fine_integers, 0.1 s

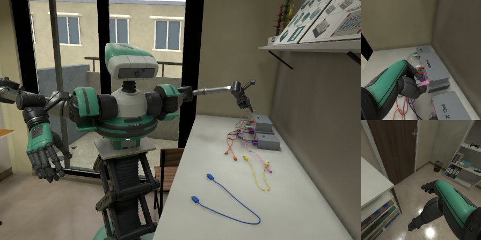R 415 -336 215, 15 44 -88, 94 -34 -1, 96, tips 15 -12 123, 21 106 124, 4 106 125, -13 107 122, -28 104 102. L 119 785 208, 36 48 -80, 81 -59 1, 2, tips 15 -34 124, 16 -57 126, 7 -44 69, -10 -41 61, -21 -40 55. Base. Camera 1141 -395 568, -81 51 -29, 52 85 5
41549,-33617,21496,-22901,-16064,-5593,9600,1496,-1204,12306,2110,10565,12424,396,10633,12532,-1254,10669,12162,-2814,10436,10222,11890,78477,20838,-24428,-12457,-8153,180,1539,-3367,12412,1630,-5695,12596,681,-4401,6880,-953,-4095,6099,-2135,-3959,5526,0,0,0

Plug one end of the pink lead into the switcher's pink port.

41583,-33610,21502,-22904,-16065,-5590,9600,1492,-1200,12307,2112,10562,12425,393,10631,12533,-1256,10666,12164,-2815,10434,10224,10053,79148,16082,-24592,-12238,-8129,0,1583,-3693,12324,1638,-5326,12483,678,-4399,6925,-960,-4106,6089,-2072,-3959,5592,-5,10,-3
